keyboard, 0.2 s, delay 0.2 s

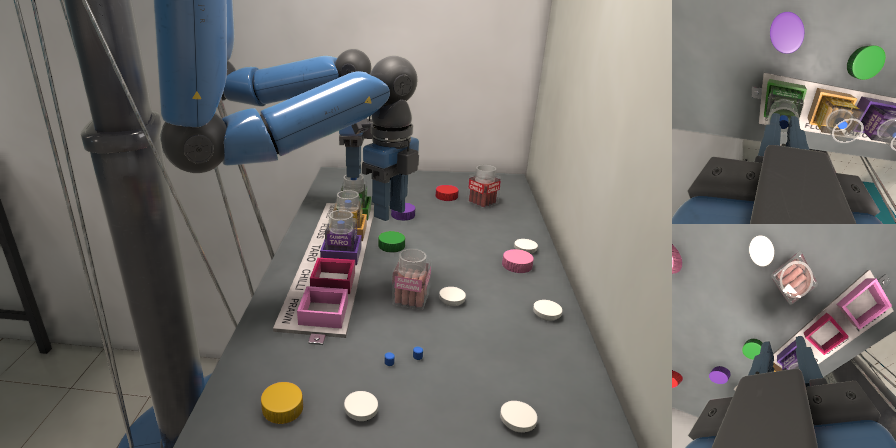R 86 399 842, 0 100 0, -70 0 -71, 34. L 30 426 1104, 0 100 0, -16 0 -99, 14. Base. Camera 541, -1 45 89, 100 2 0

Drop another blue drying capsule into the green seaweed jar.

L> f1 z15
